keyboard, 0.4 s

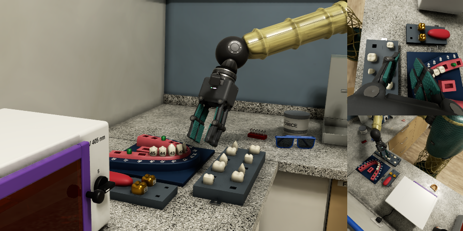R 82 263 916, -31 86 -39, -79 -1 61, 38. Base. Camera 380, 1 23 97, 100 -2 0

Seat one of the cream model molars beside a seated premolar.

> d31 f23 s14 q12
